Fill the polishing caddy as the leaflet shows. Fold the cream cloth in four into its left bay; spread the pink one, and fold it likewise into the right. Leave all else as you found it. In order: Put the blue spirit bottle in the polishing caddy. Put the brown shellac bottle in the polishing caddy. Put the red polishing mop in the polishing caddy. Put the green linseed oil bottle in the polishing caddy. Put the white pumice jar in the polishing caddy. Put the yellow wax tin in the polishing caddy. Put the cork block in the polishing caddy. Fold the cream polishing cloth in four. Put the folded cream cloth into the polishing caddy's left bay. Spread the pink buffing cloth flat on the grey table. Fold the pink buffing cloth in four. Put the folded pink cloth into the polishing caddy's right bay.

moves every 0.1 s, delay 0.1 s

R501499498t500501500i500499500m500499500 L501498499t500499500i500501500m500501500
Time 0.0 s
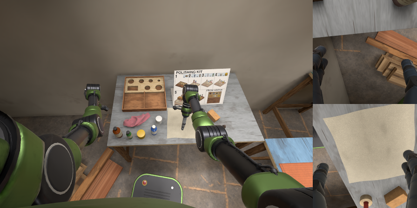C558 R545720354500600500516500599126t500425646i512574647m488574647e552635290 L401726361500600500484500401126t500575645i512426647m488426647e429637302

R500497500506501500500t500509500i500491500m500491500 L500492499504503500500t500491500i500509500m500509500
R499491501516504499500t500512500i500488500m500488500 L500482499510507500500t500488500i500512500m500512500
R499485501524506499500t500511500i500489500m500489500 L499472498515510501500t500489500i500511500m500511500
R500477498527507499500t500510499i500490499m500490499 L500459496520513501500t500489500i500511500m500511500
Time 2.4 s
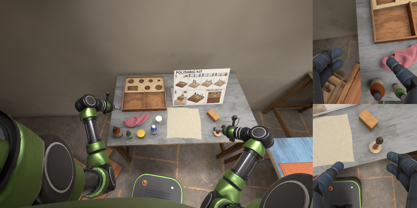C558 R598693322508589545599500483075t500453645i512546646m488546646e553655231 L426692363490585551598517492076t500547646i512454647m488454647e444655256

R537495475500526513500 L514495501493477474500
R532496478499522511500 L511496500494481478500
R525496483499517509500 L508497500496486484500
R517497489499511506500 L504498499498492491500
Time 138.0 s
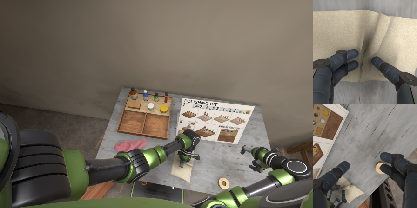C558 R615688282505599512550508414053t500464646i512535647m488535647e543654229 L539738292500600500471500404021t500520645i512481647m488482646e476648269

Lt500495500i500505500m500505500
Lt500495500i500505500m500505500
Lt500495500i500505500m500505500
Lt500495500i500505500m500505500
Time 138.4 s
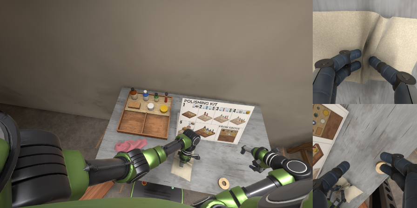C558 R615688282505599512550508414053t500464646i512535647m488535647e543654229 L539738292500600500471500404011t500515645i512486647m488487647e476648269

Lt500495500i500505500m500505500
Lt500499500i500506500m500506500
Li500507499m500506499
Li500507499m500507499
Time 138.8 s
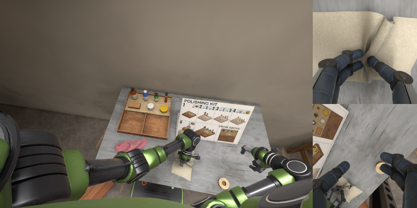C558 R615688282505599512550508414053t500464646i512535647m488535647e543654229 L539738292500600500471500404005t500512646i512490647m488491647e476648269

Li500507499m500507499
hold
Lt500493497i500505497m500506497
Lt500479490i500515492m500515492
Lt500469481i500524486m500524486
Lt500466478i500527484m500527484
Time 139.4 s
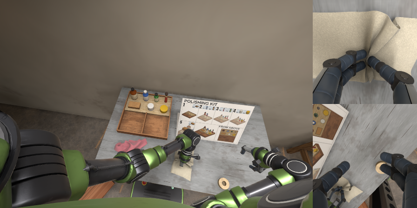C558 R615688282505599512550508414053t500464646i512535647m488535647e543654229 L539738292500600500471500404000t500513646i512495647m488495647e476648269

hold
Lt500467479
hold
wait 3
L498488499502498498500
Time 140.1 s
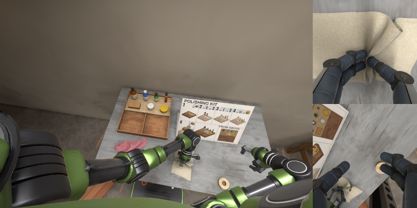C558 R615688282505599512550508414053t500464646i512535647m488535647e543654229 L539738292500600500471500404000t500512645i512495646m488496647e476648268

L498474498503496496500
L498459498505495494500
L499450498505494494500
L498446498505494494500
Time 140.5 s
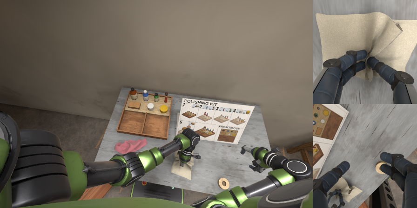C558 R615688282505599512550508414053t500464646i512535647m488535647e543654229 L539731292504600504474505404000t500512645i512496646m488496647e470650265

L497445500503492495500
L492448505500484495500
L487452510497476495500
L482460515494470495500
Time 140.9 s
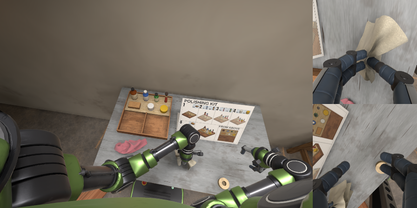C558 R615688282505599512550508414053t500464646i512535647m488535647e543654229 L539712292510599509485510402000t500512645i512496646m488496647e462653261

L479468517491467496500
L476475520489466497500
L473479523489466498500
L466483528490467499500
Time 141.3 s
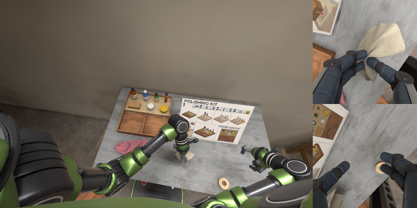C558 R615688282505599512550508414053t500464646i512535647m488535647e543654229 L532700298513599504524501403000t500511645i512496646m488496647e455654258

L461487533491469499500
L456492537493472500500
L453496540494476500500
L451499541495478500500
